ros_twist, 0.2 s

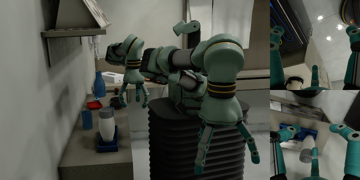R 348 131 201, 0 0 -100, 44 90 0, 76, tips 0 -46 146, 40 23 146, -40 23 146. L 268 637 222, 0 0 -100, 0 -100 0, 142, tips 0 82 147, 71 -41 147, -71 -41 147. Base. Camera 579 1128 545, -22 -94 -27, -97 24 -4

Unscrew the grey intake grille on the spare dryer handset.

right_twist: {linear: {x: 0.103, y: -0.021, z: -0.007}, angular: {x: 0.00, y: 0.00, z: -0.65}}
right_gripper: {position: 0.076}
right_thumb: {thumb_x: 0.000, thumb_y: 0.000, thumb_z: 0.000}
right_index: {index_x: 0.000, index_y: 0.000, index_z: 0.000}
right_middle: {middle_x: 0.000, middle_y: 0.000, middle_z: 0.000}
left_twist: {linear: {x: 0.000, y: 0.000, z: 0.000}, angular: {x: 0.00, y: 0.00, z: 0.00}}
left_gripper: {position: 0.142}
left_thumb: {thumb_x: 0.000, thumb_y: 0.000, thumb_z: 0.000}
left_index: {index_x: 0.000, index_y: 0.000, index_z: 0.000}
left_middle: {middle_x: 0.000, middle_y: 0.000, middle_z: 0.000}
cmd_vel: {linear: {x: 0.000, y: 0.000}, angular: {z: 0.00}}
